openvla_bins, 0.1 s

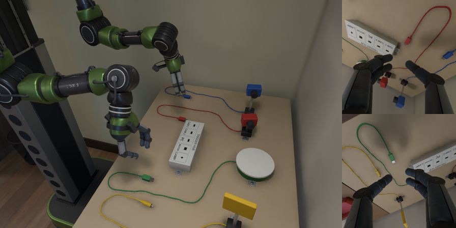R -98 109 740, 31 69 65, 56 -69 47, 28, tips 0 -23 146, 12 22 146, -12 22 146. L 39 -98 964, 26 87 42, 3 -44 90, 27, tips 0 23 146, 12 -22 147, -12 -22 147. Base. Camera 705, -5 -77 -64

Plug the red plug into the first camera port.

127 128 128 122 116 127 57 128 128 128 128 128 128 128 128 128 127 129 128 135 136 137 56 128 128 128 128 128 128 128 128 128 128 128 128
